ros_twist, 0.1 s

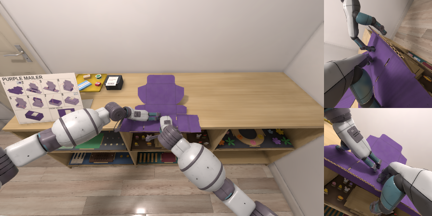R 566 -13 14, 19 1 -98, 98 -2 19, 72, tips 21 12 153, 30 104 155, 6 104 154. L 673 127 1, 57 -2 -82, 0 100 -3, 119, tips 21 45 130, 29 -160 130, 6 -160 132. Base. Head 0 48. Camera 128 0 708, 67 0 -75, 0 -100 0

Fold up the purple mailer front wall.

right_twist: {linear: {x: -0.002, y: 0.001, z: -0.031}, angular: {x: 0.00, y: 0.00, z: 0.00}}
right_gripper: {position: 0.072}
right_thumb: {thumb_x: 0.000, thumb_y: 0.000, thumb_z: 0.000}
right_index: {index_x: 0.000, index_y: 0.000, index_z: 0.000}
right_middle: {middle_x: 0.000, middle_y: 0.000, middle_z: 0.000}
left_twist: {linear: {x: 0.000, y: 0.000, z: 0.000}, angular: {x: 0.00, y: 0.00, z: 0.00}}
left_gripper: {position: 0.119}
left_thumb: {thumb_x: 0.000, thumb_y: 0.000, thumb_z: 0.000}
left_index: {index_x: 0.000, index_y: 0.000, index_z: 0.000}
left_middle: {middle_x: 0.000, middle_y: 0.000, middle_z: 0.000}
cmd_vel: {linear: {x: 0.000, y: 0.000}, angular: {z: 0.00}}
head: {pan: 0.00, tilt: 0.00}
